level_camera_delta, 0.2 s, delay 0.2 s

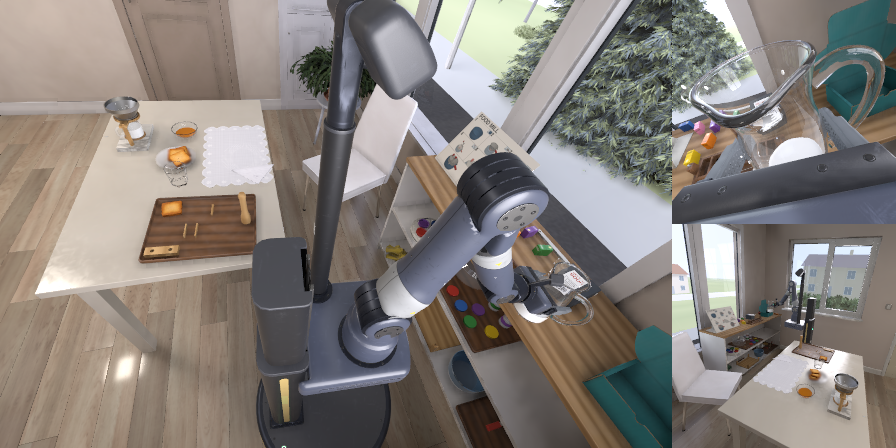R 645 636 381, 93 34 15, 16 0 -99, 90. Base. Camera 942, 8 74 66, 99 -11 0

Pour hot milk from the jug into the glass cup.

R499499500500500500482 B552490488
